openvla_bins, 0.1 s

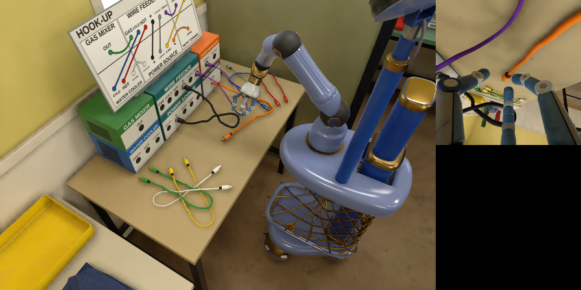R 108 -157 1469, -38 85 36, 67 52 -53, 32, tips 0 -44 147, 16 6 148, -10 6 147. Base. Camera 1911, -4 -64 -76

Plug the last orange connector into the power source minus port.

123 138 122 129 126 127 57 128 128 128 128 128 128 128 128 128 128 128 128
